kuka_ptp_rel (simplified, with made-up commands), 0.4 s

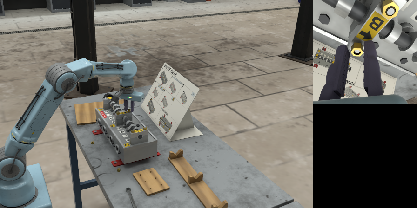R joints 6 30 26 77 -40 90 -53, 600 93 184, -1 0 -100, -73 69 0, 20. Torso joints 438. Base. Camera 83 -1295 922, 39 81 -43, 90 -43 1

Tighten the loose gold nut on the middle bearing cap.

PTP_REL {A1 6.82, A2 1.31, A3 10.22, A4 1.00, A5 -5.65, A6 0.80, A7 -41.51}
